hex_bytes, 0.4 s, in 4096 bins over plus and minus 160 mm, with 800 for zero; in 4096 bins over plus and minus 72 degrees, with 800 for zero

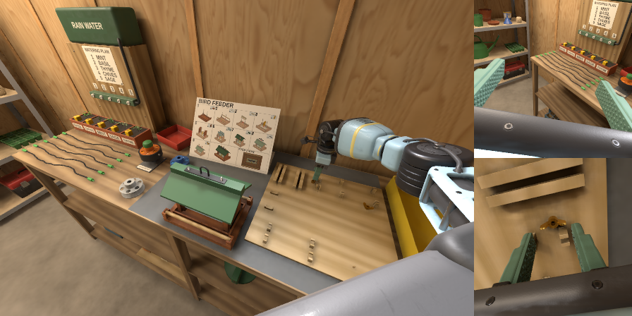R 335 528 570, -1 100 0, 40 0 92, 44. L -610 157 15, -45 9 89, 88 17 44, 110. Base. Head -16 38. Camera 592, 0 62 79, 100 0 0

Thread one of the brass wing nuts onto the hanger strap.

7F88099A780080080799F800800800800800800000800800800800800
